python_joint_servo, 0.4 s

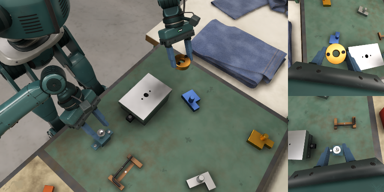R joints 57 42 -55 124 -136 92 54, 484 -141 78, 58 11 -81, 19 -98 0, 40. L joints 124 54 -125 113 81 -47 -138, 537 212 134, 57 -21 -80, -35 -94 0, 60. Torso joints 334. Base. Camera 739 -323 746, -29 46 -84, 78 62 7
right.servo_j([0.990, 0.733, -0.955, 2.171, -2.370, 1.613, 0.942])
right.gripper.move(0.040)
left.servo_j([2.170, 0.946, -2.177, 1.964, 1.420, -0.824, -2.403])
left.gripper.move(0.060)
torso.move(0.334)
base.move(0.000, 0.000, 0.000)

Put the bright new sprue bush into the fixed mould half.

right.servo_j([0.955, 0.742, -0.973, 2.168, -2.408, 1.576, 0.943])
left.servo_j([2.172, 0.948, -2.176, 1.966, 1.420, -0.825, -2.402])
left.gripper.move(0.050)
